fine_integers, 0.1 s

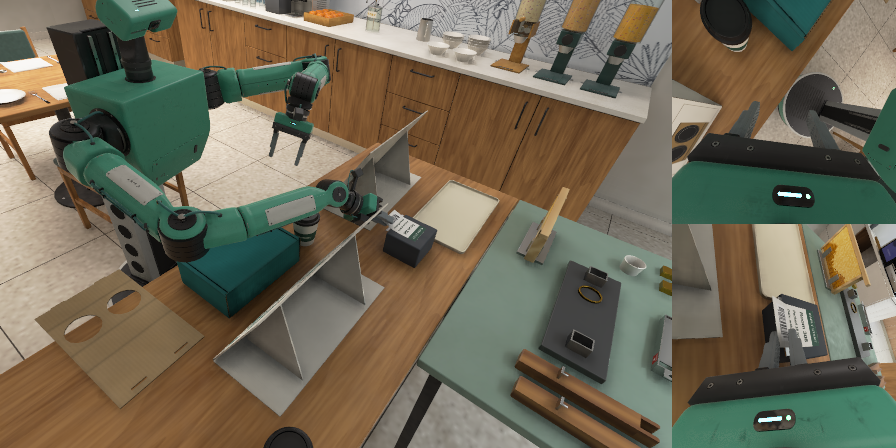R 825 63 870, 68 50 -54, 68 -17 71, 14. L 477 80 971, -10 -38 -92, -95 -23 20, 70. Base. Camera 958 -789 1529, -25 73 -63, 92 38 8
82522,6283,86981,17926,18965,14078,1389,47726,7983,97070,21950,-16699,2110,6990,0,0,0

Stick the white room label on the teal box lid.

82717,6094,87934,17934,18955,14061,1388,47753,7967,97063,21953,-16699,2106,6990,3,1,1
